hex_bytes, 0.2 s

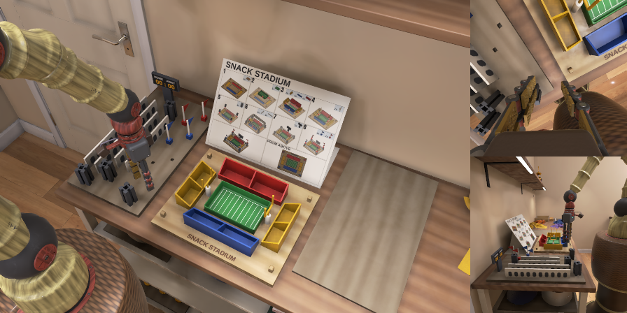R -267 943 723, 2 100 0, 54 -1 -84, 48. Base. Camera 1085, -1 76 65, 100 1 0

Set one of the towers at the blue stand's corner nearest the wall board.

68D6B08577F38108A8A2E800800800
